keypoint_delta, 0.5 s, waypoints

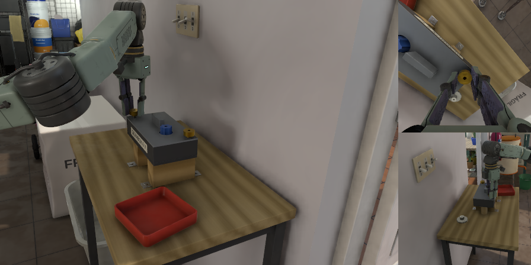R -173 287 868, 0 100 0, -94 0 33, 27. Camera 1214, 1 38 93, 100 -3 0

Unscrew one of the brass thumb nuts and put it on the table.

R488483529486499488515499515
